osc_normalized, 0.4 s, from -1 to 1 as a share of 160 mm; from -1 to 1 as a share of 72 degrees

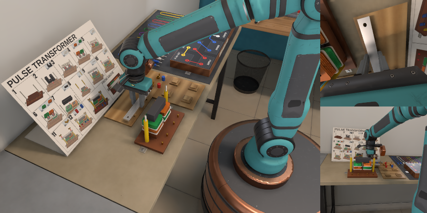R 609 -96 23, 0 0 -100, 87 -49 0, 25. Camera 575 638 726, -5 -71 -70, -100 8 0

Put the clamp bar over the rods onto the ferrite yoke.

[-0.003, 0.011, 0.081, 0.000, 0.000, 0.000, 1.00]
